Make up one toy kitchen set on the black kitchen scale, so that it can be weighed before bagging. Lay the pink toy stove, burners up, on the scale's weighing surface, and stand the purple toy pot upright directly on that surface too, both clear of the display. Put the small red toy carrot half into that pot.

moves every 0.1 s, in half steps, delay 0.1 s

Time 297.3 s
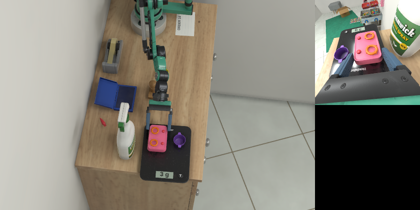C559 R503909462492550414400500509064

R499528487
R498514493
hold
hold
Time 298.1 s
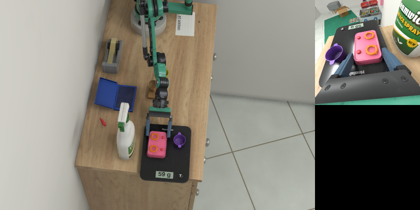C559 R502914460492550414400500509064

hold
hold
hold
hold
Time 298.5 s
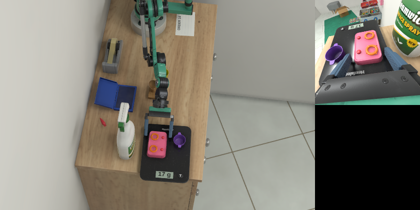C559 R502914460492550414400500509076

hold
R502466511
R501436524501502498500
R494440532504508489500
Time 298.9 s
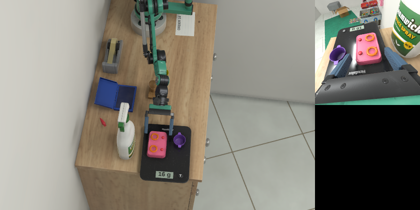C559 R502909462492550414400500510076

R487462534507516477500
R482480536508522473500
R477492536510524474500
R479498533510524474500
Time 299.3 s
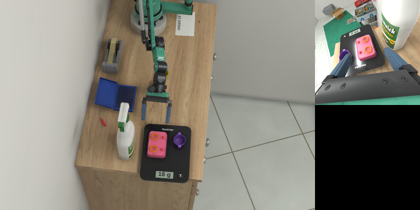C559 R499902469490557418404515523076

R479500533510526474500
R478502530510526474500
R478502528508526473500
R479502526507526475500
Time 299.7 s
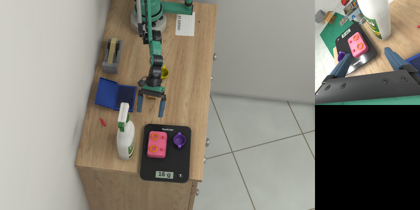C559 R494902476487565425415531542076

R479502526509526476500
R480504524509526478500
R481504523509528478500
R479502520509528478500
